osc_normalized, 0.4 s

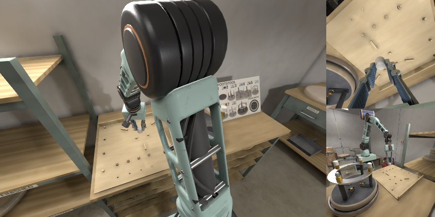R 504 79 176, 25 -7 -97, 32 95 2, 28. Base. Camera 2 107 681, 75 -25 -61, -31 -95 0

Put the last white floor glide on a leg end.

[0.036, -0.590, 0.300, 0.001, -0.001, -0.103, 1.00, 0.000, 0.000, 0.000]
